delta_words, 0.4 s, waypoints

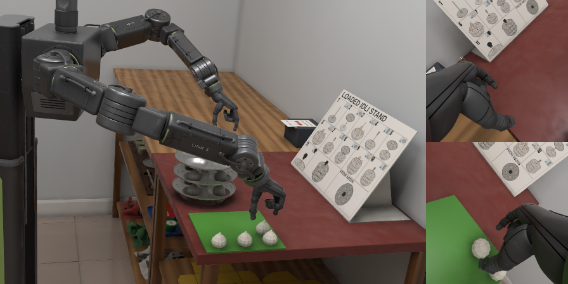R 191 641 1311, 0 100 1, 85 0 52, 37, tips 13 5 105, 13 74 106, 5 37 62, -8 34 55, -17 33 50. L 97 599 1849, -3 97 -24, -100 0 10, 35, tips 13 -6 105, 13 -72 105, 5 -36 62, -8 -34 55, -18 -33 50. Base. Camera 703, 3 33 94, 100 -9 0

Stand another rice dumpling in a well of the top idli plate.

R down 1 near 1 tipaway 0t500500500i500500500m500500500l500501500 L left 1 away 1 tipaway 0 open 1t500500500i500500500m500500500r500500500l500500500
